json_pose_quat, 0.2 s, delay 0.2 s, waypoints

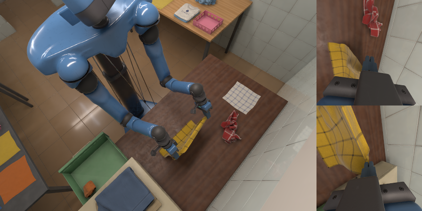R 608 -124 251, 55 0 -84, 84 -4 55, 2. L 584 197 250, 55 0 -83, 83 -7 55, 2. Base. Camera 686 -232 1232, -35 24 -90, 70 71 -8
{"right": {"position": [0.608, -0.124, 0.251], "rotation": [0.198, 0.690, 0.665, 0.207], "gripper": 0.002}, "left": {"position": [0.584, 0.197, 0.250], "rotation": [0.195, 0.701, 0.652, 0.211], "gripper": 0.002}, "base": [0.000, 0.000, 0.000]}

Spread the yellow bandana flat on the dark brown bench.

{"right": {"position": [0.665, -0.124, 0.191], "rotation": [0.180, 0.712, 0.650, 0.197], "gripper": 0.000}, "left": {"position": [0.640, 0.197, 0.190], "rotation": [0.169, 0.746, 0.609, 0.207], "gripper": 0.000}}
